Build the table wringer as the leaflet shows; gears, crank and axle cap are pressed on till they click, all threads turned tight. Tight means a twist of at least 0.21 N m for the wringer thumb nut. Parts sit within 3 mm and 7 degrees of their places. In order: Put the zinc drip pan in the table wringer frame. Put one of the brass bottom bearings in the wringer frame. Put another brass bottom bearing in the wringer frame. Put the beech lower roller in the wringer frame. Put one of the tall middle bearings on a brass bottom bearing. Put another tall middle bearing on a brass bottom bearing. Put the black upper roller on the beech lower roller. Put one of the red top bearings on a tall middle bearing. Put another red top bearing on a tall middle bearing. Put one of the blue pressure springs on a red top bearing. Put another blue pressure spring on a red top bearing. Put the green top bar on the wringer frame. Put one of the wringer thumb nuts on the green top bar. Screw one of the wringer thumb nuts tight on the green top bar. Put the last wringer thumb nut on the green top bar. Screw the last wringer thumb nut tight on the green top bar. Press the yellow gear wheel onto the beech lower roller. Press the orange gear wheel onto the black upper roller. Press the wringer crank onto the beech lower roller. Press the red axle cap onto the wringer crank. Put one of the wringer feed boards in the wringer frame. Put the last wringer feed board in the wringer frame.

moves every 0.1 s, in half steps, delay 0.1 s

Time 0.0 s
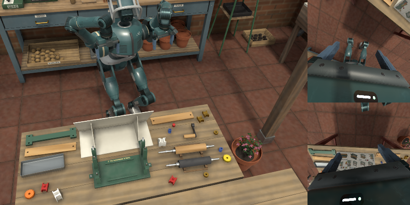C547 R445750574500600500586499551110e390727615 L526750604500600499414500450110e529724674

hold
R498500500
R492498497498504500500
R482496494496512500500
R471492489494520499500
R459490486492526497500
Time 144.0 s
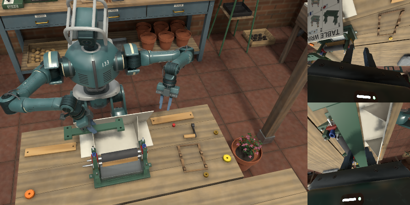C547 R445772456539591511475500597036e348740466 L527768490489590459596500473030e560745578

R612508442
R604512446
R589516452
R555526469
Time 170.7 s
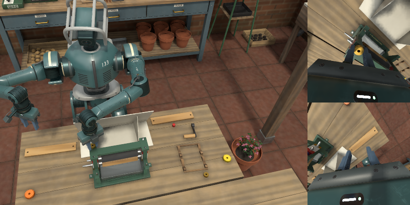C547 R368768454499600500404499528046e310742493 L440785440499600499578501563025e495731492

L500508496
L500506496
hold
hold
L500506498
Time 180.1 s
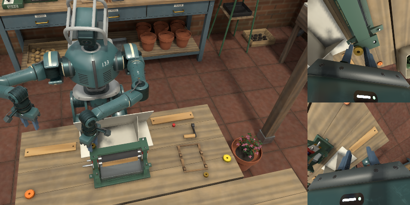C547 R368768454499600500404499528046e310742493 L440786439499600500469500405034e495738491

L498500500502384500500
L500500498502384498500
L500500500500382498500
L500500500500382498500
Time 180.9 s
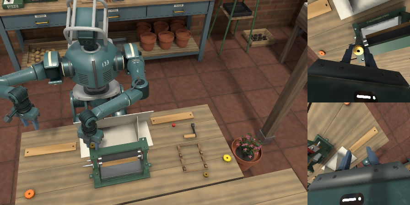C547 R368768454499600500404499528046e310742493 L440786439499600500595501470034e495735491

L500500500500382500500
L500500500500384498500
L500500500502384498500
L500500500502382500500
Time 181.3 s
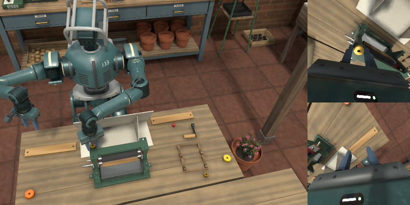C547 R368768454499600500404499528046e310742493 L440786439499600499579501561034e495734491

L500500500502382500500
L500500500502382500500
L500500500502390498500
L500500500500430498500
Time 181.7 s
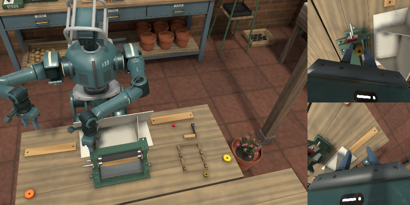C547 R368768454499600500404499528046e310742493 L440786439499600500506500600034e494732492

L500500498500474500500
hold
L500500500
hold
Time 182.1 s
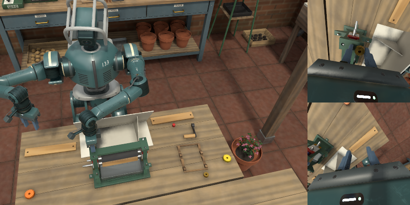C547 R368768454499600500404499528046e310742493 L440786439499600500476500597034e494732492

hold
L500500500500546500490
L500500500498592500500
L500500498498614500500
L502500496498616502500
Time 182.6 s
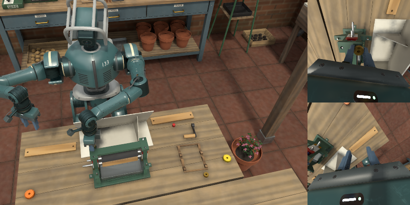C547 R368768454499600500404499528046e310742493 L440786440499600500507500600026e494732492

L502500496498616502500
L500500496498616500497
L500500498498616500500
L500500498498616502500
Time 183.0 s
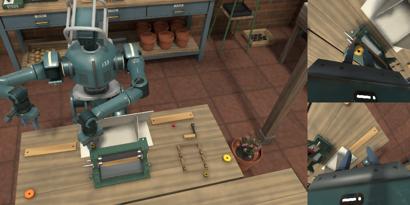C547 R368768454499600500404499528046e310742493 L440786439499600500579500561026e494734491

L500500498498616502500
L500500498498614502500
L500502498498614502500
L502502498498616502500
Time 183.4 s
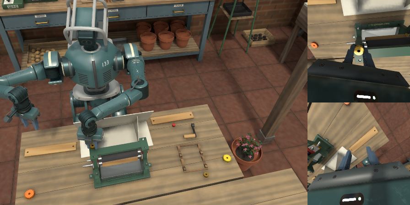C547 R368768454499600500404499528046e310742493 L440786439499600500598501483026e494736491

L502502498498616502500
L502502498498616502500
L502502498498616500500
L502502496498616500500
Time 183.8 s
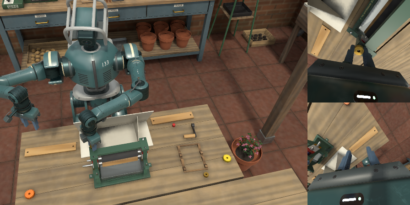C547 R368768454499600500404499528046e310742493 L440786440499600500553501415026e495737491

L502502496498614500500
L502500496498614502500
L502500496498616502500
L502502496498616500500
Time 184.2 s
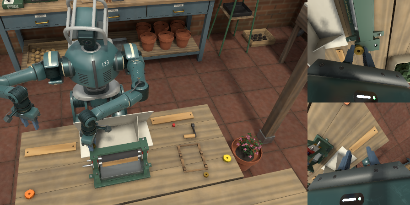C547 R368768454499600500404499528046e310742493 L440786440499600500473500404026e495738491

L503502494498616500500
L503502494498616502500
L503502494498614502500
L503502494498614502500
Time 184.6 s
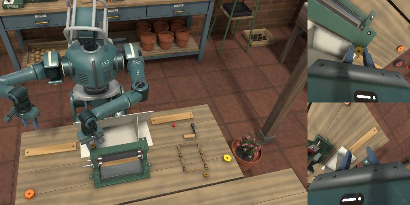C547 R368768454499600500404499528046e310742493 L440786440499600501410500456026e495739491

L503502494496616502500
L501502494496608502500
L501500494498568500500
L501500494498526500500
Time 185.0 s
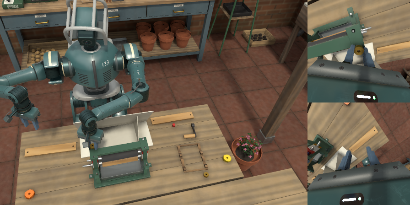C547 R368768454499600500404499528046e310742493 L440786440499600500406499535026e495740491

hold
hold
L500500498500500500500
hold
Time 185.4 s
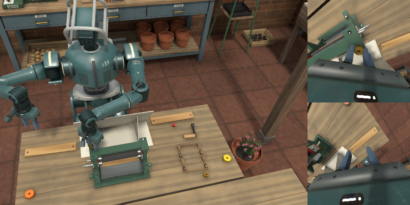C547 R368768454499600500404499528046e310742493 L440786440499600500411499546026e495740491

hold
hold
L500500500500500500500
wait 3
L500500500500492500508
L500500498498452500500
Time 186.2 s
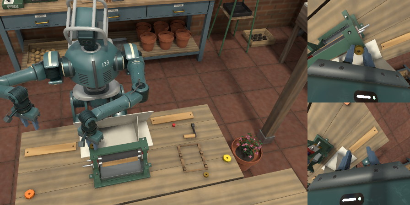C547 R368768454499600500404499528046e310742493 L440786440500600501412499547026e495740491

L500500496500412500500
L500500496500390500500
L500502498502384500500
L500500500502382500500
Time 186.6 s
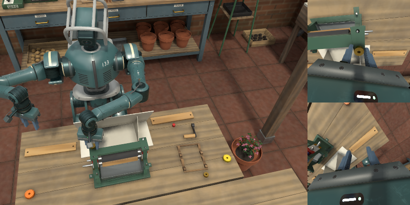C547 R368768454499600500404499528046e310742493 L440786439499600500400499496034e495740491

L500500500502382500500
L500500500500384498500
L500500500500384498500
L498500500502382500500
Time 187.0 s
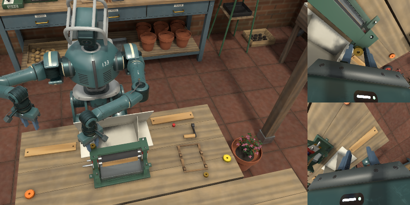C547 R368768454499600500404499528046e310742493 L440786439499600500429499429034e495739491

L500500500502382500500
L500500500500382500500
L500500500500382498500
L500500500502382500500
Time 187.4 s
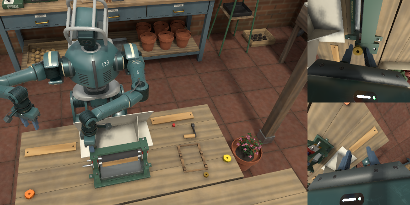C547 R368768454499600500404499528046e310742493 L440786439499600500517500401034e495738491

L500500500502384500500
L500500500502384500500
L500500500502382498500
L500500500502382498500
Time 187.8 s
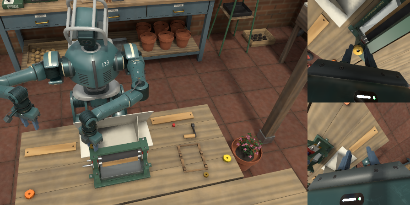C547 R368768454499600500404499528046e310742493 L440786439499600500585501447034e495737491

L500500500500382498500
L500500500500382500500
L500500500500382500500
L500500500502384500500
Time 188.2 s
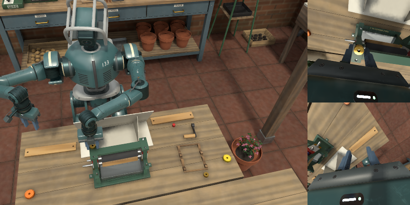C547 R368768454499600500404499528046e310742493 L440786439499600500596501530034e495736491

L500500500502384498500
L500500500502382498500
L500500500502382500500
L500500500500382500500
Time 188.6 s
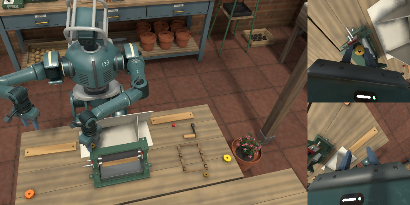C547 R368768454499600500404499528046e310742493 L440786439499600500541500591034e494735491

L500500500500388500500
L500500500502426500500
L500500500502470500500
hold
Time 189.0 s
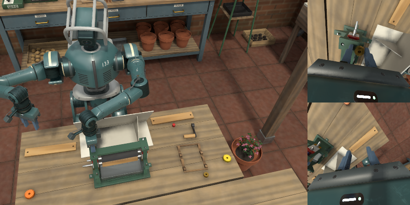C547 R368768454499600500404499528046e310742493 L440786439499600500469500595034e495733492

hold
L500500500500548500490
L500500500498594500500
L500500500498616500500
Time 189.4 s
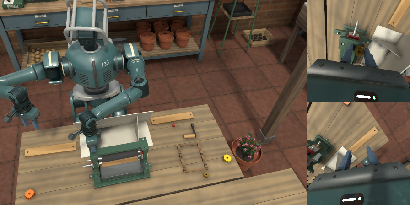C547 R368768454499600500404499528046e310742493 L440786439499600500470500595034e494734491

L502500496498618502500
L502500496498618502500
L503500494498612502496
L502500496498586500500
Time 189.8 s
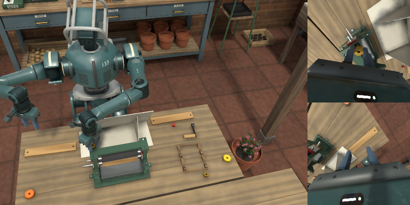C547 R368768454499600500404499528046e310742493 L440786440499600500559500581026e495735491

L500500496498558500500
L500500496498544500500
L500500496498540500500
L500500496498538502500
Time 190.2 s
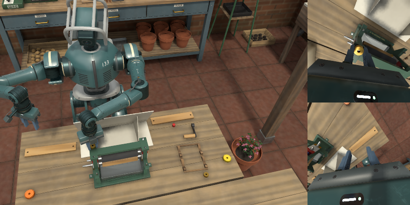C547 R368768454499600500404499528046e310742493 L440786440499600500590500543025e494736491

L500500496498544502500
L500500496498570502500
L500500496498598502500
L500500496498614502500
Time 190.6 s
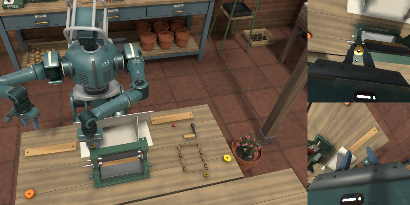C547 R368768454499600500404499528046e310742493 L440786440499600500600501507025e494737491

L500500496498618502500
L500500496498618502500
L502500496498618502500
L502500496498618502500
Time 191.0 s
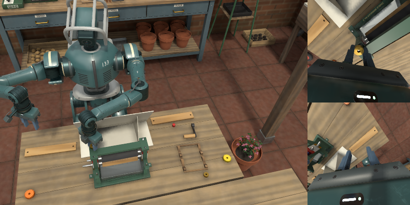C547 R368768454499600500404499528046e310742493 L440786440500600500572500431025e494738491

L502500496498618502500
L502500496498618502500
L502500496498618502500
L502500496498618502500
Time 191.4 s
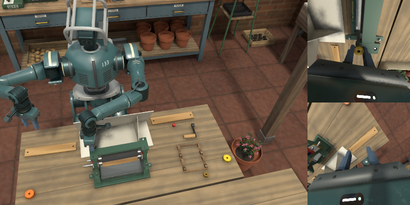C547 R368768454499600500404499528046e310742493 L440786440500600500506500400025e495739491

L503500494498612502500
L503500494498586502500
L503500494498558502500
L503500494498542500500
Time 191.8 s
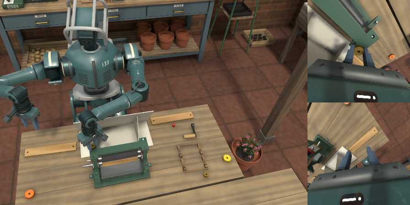C547 R368768454499600500404499528046e310742493 L440786440499600501427500431025e495740491

L503500494498538500500
L501500494498538502500
L501500494498544502500
L501500494498570502500
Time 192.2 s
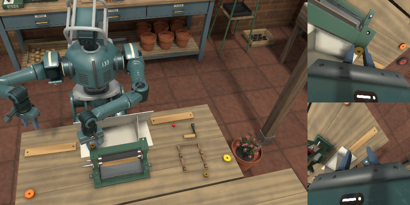C547 R368768454499600500404499528046e310742493 L440786440499600501410500456025e494740491

L501500494496598502500
L501500494496614502500
L501500494498610502500
L501500494498570502500
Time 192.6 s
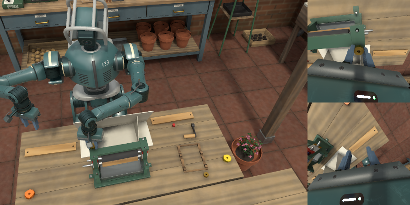C547 R368768454499600500404499528046e310742493 L440786440500600500402499518026e495740490

L501500494498528502500
hold
hold
L500500498500500500500
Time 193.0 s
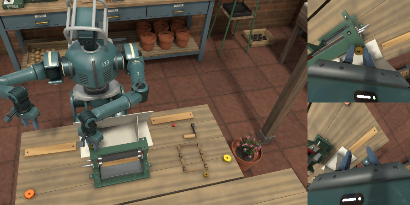C547 R368768454499600500404499528046e310742493 L440786440500600500413499549025e494741490

hold
hold
hold
L500500500500500500500
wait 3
L500500500500490500510
L500500498498452502509
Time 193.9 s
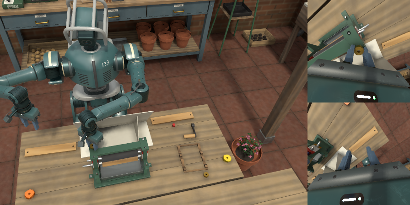C547 R368768454499600500404499528046e310742493 L440786440500600501413500549025e495740490

L500500496500412500500
L500500496500392500500
L498500498502386500500
L500500500502384500500
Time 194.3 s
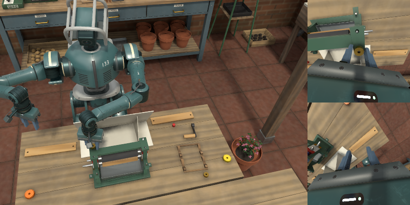C547 R368768454499600500404499528046e310742493 L440786439499600500400499499034e495740491

L500500500502384498500
L500500500500384498500
L500500500500384500500
L502500500502384500500
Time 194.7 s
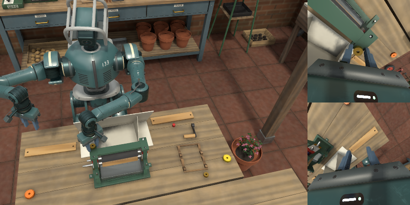C547 R368768454499600500404499528046e310742493 L440786439499600500434499425034e494740491

L500500500502382500500
L498500500502382498500
L500500500500384498500
L500500500500384500500
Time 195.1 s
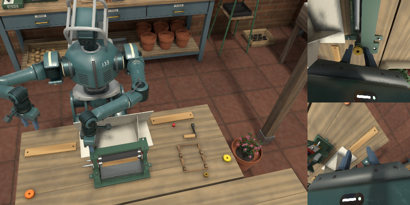C547 R368768454499600500404499528046e310742493 L440786439499600500513500401034e494739491

L500500500500384500500
L500500500502384500500
L500500500502384500500
L500500500502384500500
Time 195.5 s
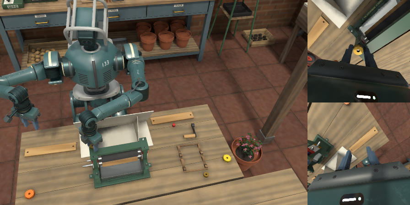C547 R368768454499600500404499528046e310742493 L440786439499600500582501443034e495738491

L500500500502384498500
L500500500502384498500
L500500500500384498500
L500500500500384500500
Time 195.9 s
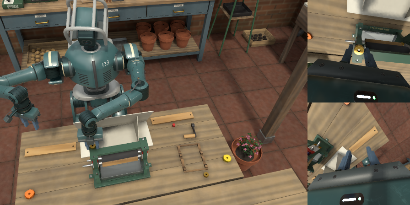C547 R368768454499600500404499528046e310742493 L440786439499600500597501523034e494737491

L500500500502382500500
L500500500502382500500
L500500500502384498500
L500500500502384498500
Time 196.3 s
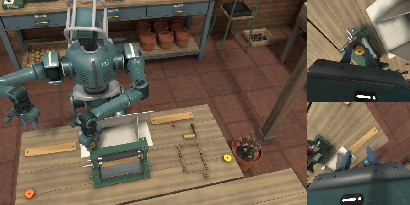C547 R368768454499600500404499528046e310742493 L440786439499600500547501588034e495736491

L500500500502388500500
L500500500500426500500
L502500500500470500500
L500500500
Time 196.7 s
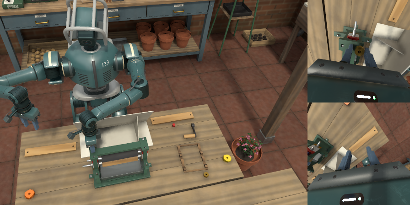C547 R368768454499600500404499528046e310742493 L440786439499600500476500597034e495735491

hold
L500500500500506500489
L500500500500542500500
L500500500498586500500
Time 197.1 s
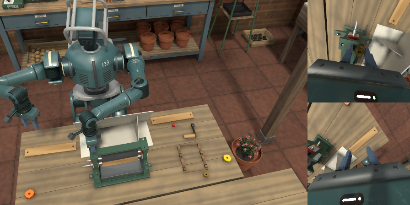C547 R368768454499600500404499528046e310742493 L440786439499600500475500597030e495735491

L501500494498610500500
L500500496498616502500
L500500496498616502497
L500500496498618502500
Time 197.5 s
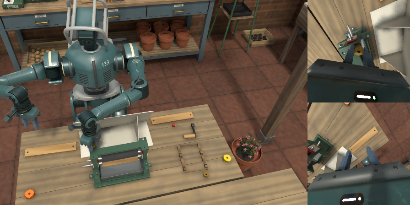C547 R368768454499600500404499528046e310742493 L440786440499600500543500590026e494736491

L501500494498618502500
L501500494496616502500
L501500494496616502500
L501500494498614502500
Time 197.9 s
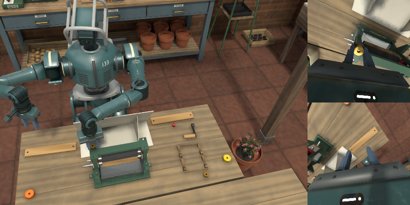C547 R368768454499600500404499528046e310742493 L440786440499600501596500529026e494737491

L500500496498590502500
L501500494498560502500
L501500494498544502500
L501500494498538502500
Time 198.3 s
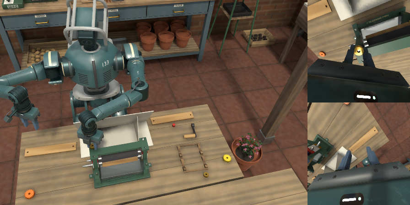C547 R368768454499600500404499528046e310742493 L440786440500600501595501469026e494738491

L500500496498538502500
L500500496498542502500
L500500496498568502500
L501500494498596502500
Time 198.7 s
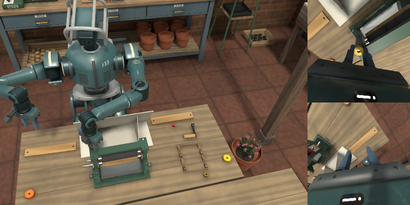C547 R368768454499600500404499528046e310742493 L440786440499600500580501440026e495738491

L501500494498612502500
L501500494498616502500
L501500494498616502500
L501500494498616502500
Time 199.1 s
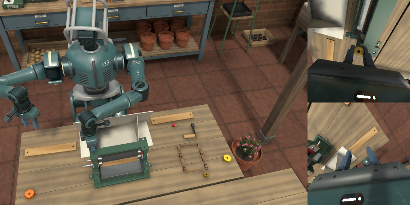C547 R368768454499600500404499528046e310742493 L440787440499600501519501402026e494739491

L501500494498618502500
L501500494498618502500
L501500494496616502500
L501500494496616502500
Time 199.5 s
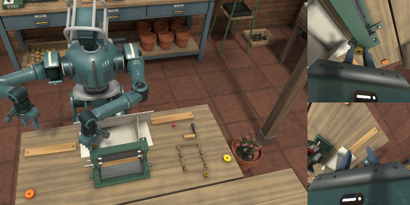C547 R368768454499600500404499528046e310742493 L440787440500600501439501421026e494740490

L501500494498616502500
L501500494498616502500
L501500494498618502500
L501500494498612502500
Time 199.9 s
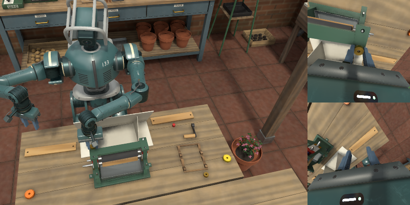C547 R368768454499600500404499528046e310742493 L440787440500600501400500491026e494740490

L501500494498574502500
L501500494498532502500
hold
hold
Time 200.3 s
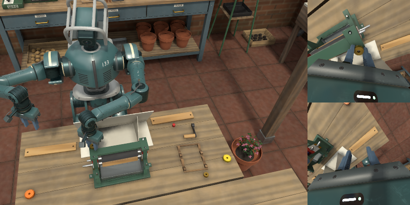C547 R368768454499600500404499528046e310742493 L440787440500600500410500544026e494741490

L500500498500500500500
hold
hold
hold
L500500500500500500500
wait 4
L500500496498452502508
L501500494498404502500
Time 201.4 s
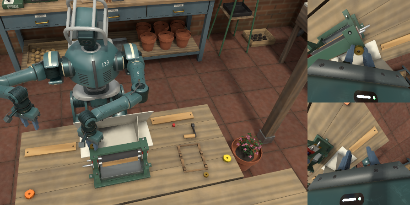C547 R368768454499600500404499528046e310742493 L440787440500600501410500544025e494741490

L500500496500384500500
L500500500502384500500
L500500500502382500500
L500500500502382500500
